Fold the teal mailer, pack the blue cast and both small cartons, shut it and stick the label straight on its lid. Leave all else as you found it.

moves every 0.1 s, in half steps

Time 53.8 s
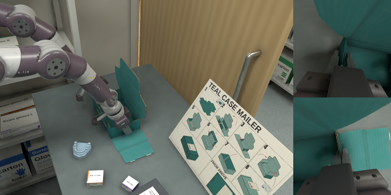C540 R488711443530594516548500412007e438601407 L469703490556579524547494412023e399600465

L496502502504500500495e506500500
L496504502512500500500e514500494
L498508504516500500486
L500514506516500504500
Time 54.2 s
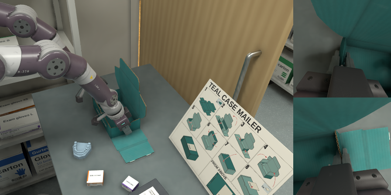C540 R488711443530594516548500412007e438601407 L469703491557577529547499412018e401600464

L502518504512498506500e524512492
L502524502508498504500e518518494
R498512496 L504528500e514522498
L504530500e514524498
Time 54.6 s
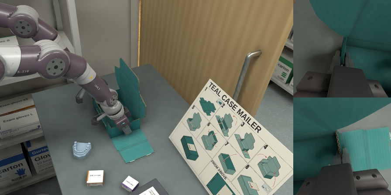C540 R488711443530594516548500412007e439601407 L469703491555577532547503412014e403600464

L502534502504498502506e514526500
L500534508508500502500e512528500
L502528512512498500500e508526498
L500518510514498500500
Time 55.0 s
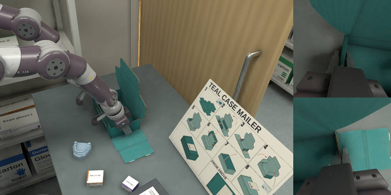C540 R488711442530594516548499412007e438601407 L469706492555576535547507412021e404602463

L500522510516500502500
L500524508516500504500
L502526506514500502500
L502526506
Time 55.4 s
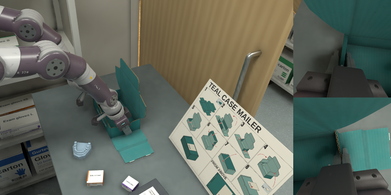C540 R488711442530594516548499412007e438601407 L468706492552575540545516412022e406603462

hold
hold
L502520502498496496485
L506510494486496492500
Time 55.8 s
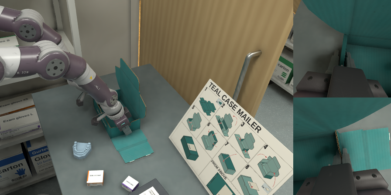C540 R488711442530594516548500412007e438601407 L469706492552576539546514412018e406602462

L506504492484496490500
Le494506502
Le502506498
Le504506496
